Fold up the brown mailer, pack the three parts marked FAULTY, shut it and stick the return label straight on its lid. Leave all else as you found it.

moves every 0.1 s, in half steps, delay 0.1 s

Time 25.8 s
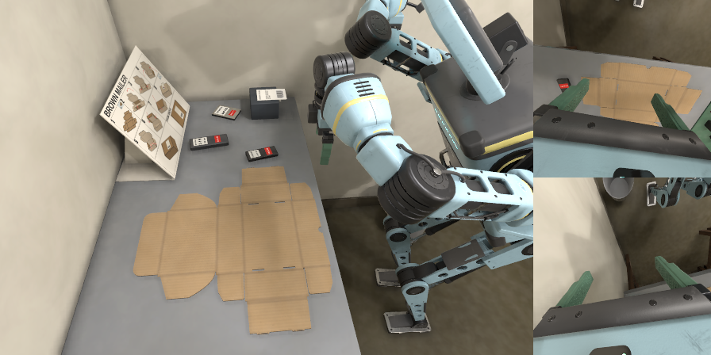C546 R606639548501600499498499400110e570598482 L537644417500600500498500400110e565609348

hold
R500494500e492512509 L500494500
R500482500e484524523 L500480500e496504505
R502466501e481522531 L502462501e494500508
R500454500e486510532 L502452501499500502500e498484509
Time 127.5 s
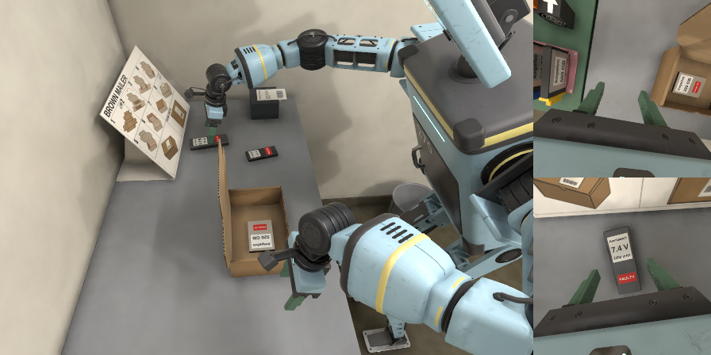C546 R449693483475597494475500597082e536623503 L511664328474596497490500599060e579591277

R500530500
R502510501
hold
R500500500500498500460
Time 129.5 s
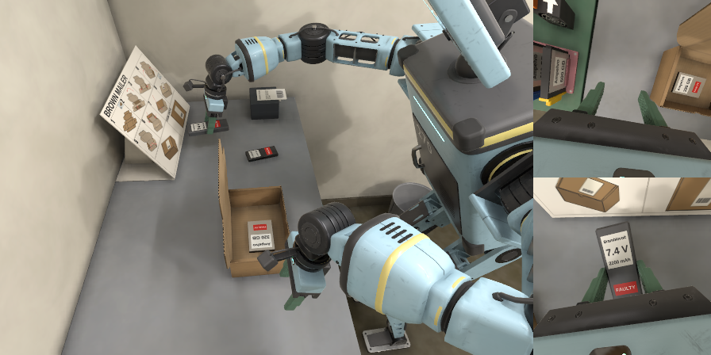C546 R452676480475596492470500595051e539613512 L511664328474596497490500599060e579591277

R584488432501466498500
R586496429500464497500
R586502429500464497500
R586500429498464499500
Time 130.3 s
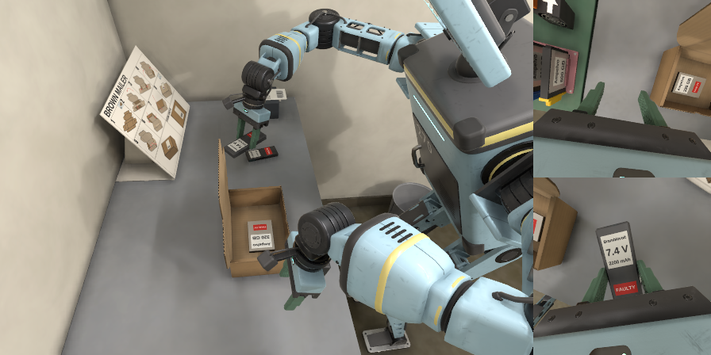C546 R489673450482597481425500566051e545610521 L511664328474596497490500599060e578591277

R554498407500462497500e471496457
R531498398500462497500e462502439
R510498391500462500500e456504421
R501500391500464500500e458504413
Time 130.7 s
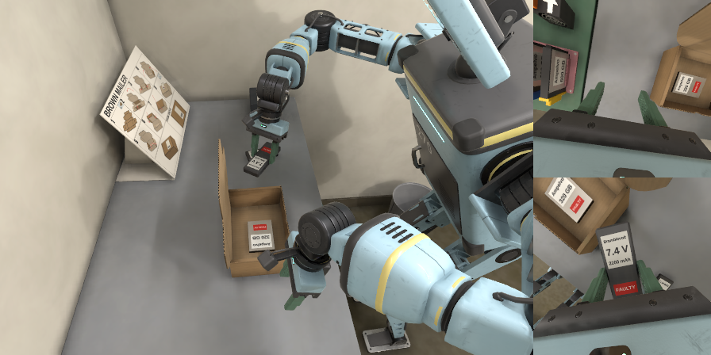C546 R500673429490597477409500541051e537609508 L511664328474596497490500599060e579591277

R498498391500464500500e464504409
R496494390499464502500e469504403
R498496391500464500500e476508398
R496500392500464500500e483510396
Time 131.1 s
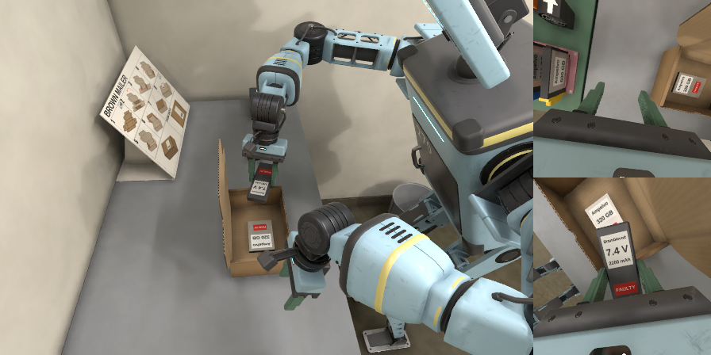C546 R499672404496597475401500514051e530611487 L511664328474596497490500599060e578591277

R497520401499466502500e490518400
R497542417499472502500
R497570448499484502500
R497594482500494500500
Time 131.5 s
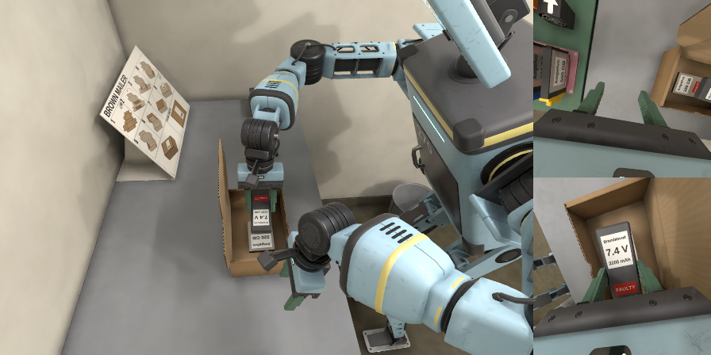C546 R499679384503597474400500491051e529617467 L511664328474596497490500599060e578591277

R498588499
R499564504
R500532503
hold
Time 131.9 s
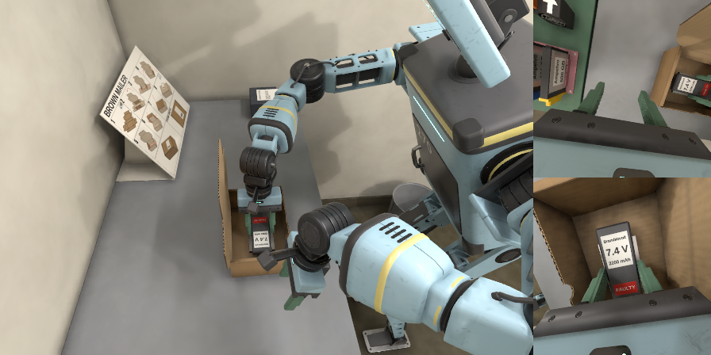C546 R498695383503597474401501490051e530625465 L511664328474596497490500599060e578591277

hold
hold
R502504501503500500517
hold
hold
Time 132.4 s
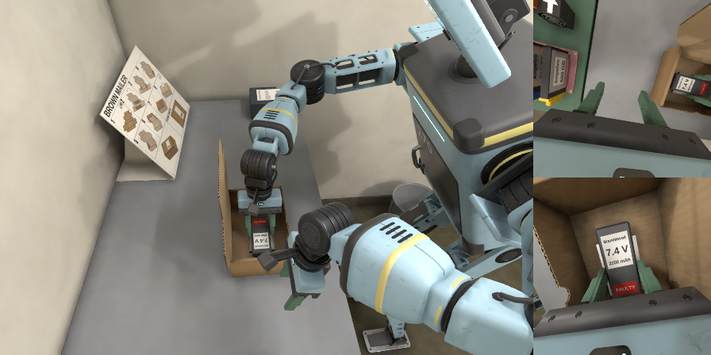C546 R499696383502597474401500490061e530625465 L511664328474596497490500599060e578591277

hold
R500474500
R500430500
R499400507500504500500
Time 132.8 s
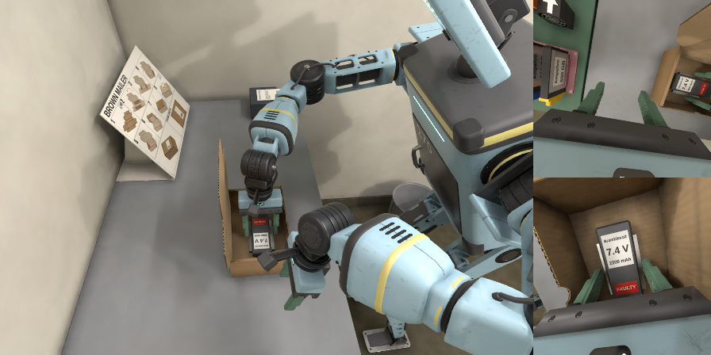C546 R499692383503597475401500490068e529621466 L511664328474596497490500599060e578591277

R502398523501510498500
R502422551503524497500
R503460583505538494500
R503488605508548494508e508474590
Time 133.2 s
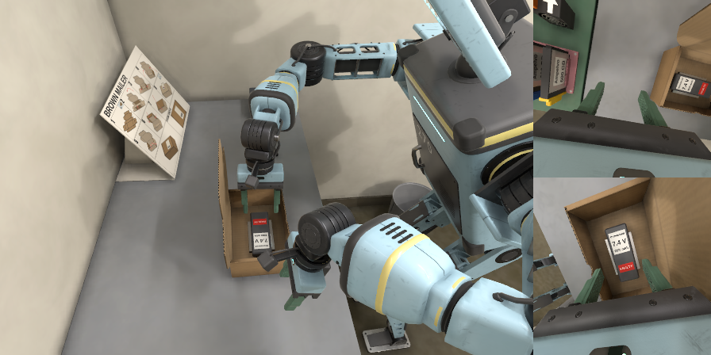C546 R499673391500597476400501503068e529612478 L511664328474596498490500599060e579591277

R503500612508552494500e514478593
R505504612508552494500e517486585
R505506612511550493500e523488582
R505504612511550493500e527488577
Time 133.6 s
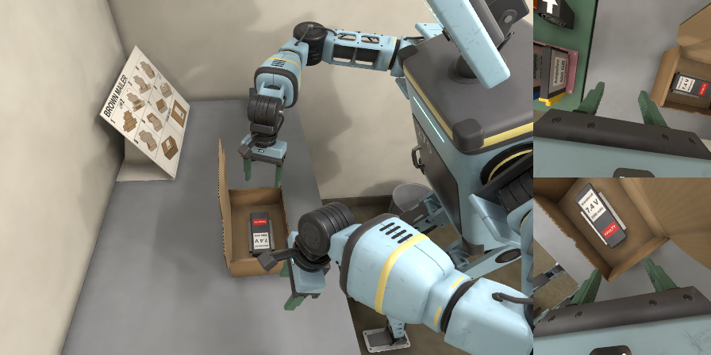C546 R500672413497598482407504537076e532608493 L511664328474596497490500599060e579591277

R505504612508552494500e532490580
R503504612508552494500
R497508612511550493500
R490506612511550493500
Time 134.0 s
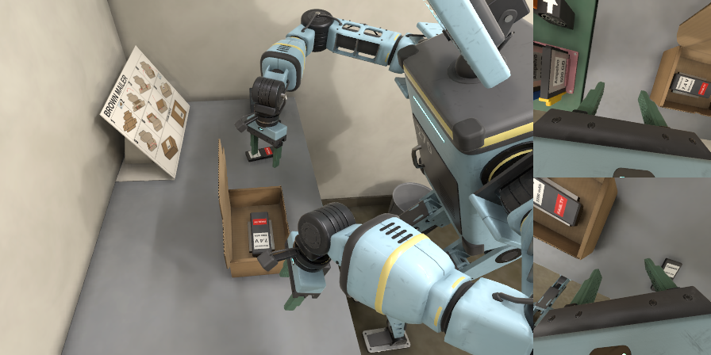C546 R501674441497600491432504573076e541606514 L511664328474596497490500599060e579591277

R485508611508550494500
R485524595507544495500
R489546569508532496500e513512519
R492550543505520497500e505512507
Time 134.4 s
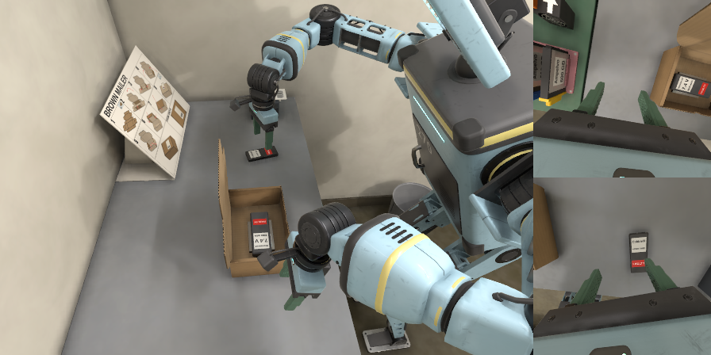C546 R498676461499600497459502591076e546608522 L511664328474596497490500599060e579591277

R496534523503512500500
R498516512
hold
R500500500500500500500
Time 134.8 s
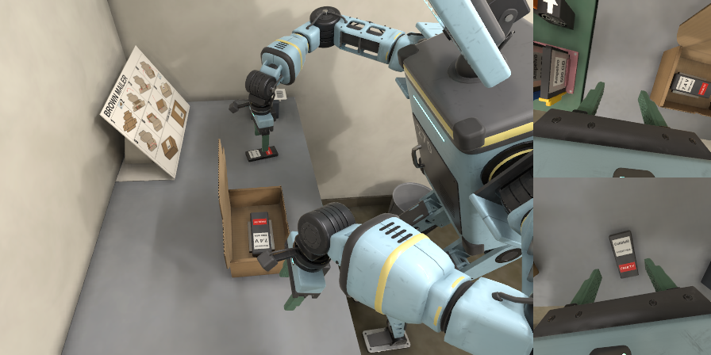C546 R497684467500600500469500595076e547610523 L511664328474596497490500599060e578591277

hold
hold
R500536503
R503572505
R503574505
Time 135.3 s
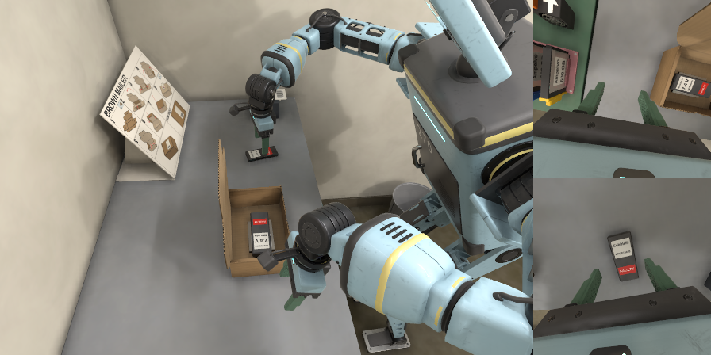C546 R497692468500600500469500595076e547614523 L511664328474596497490500599060e578591277

R502554504
R500530503
hold
R500500500
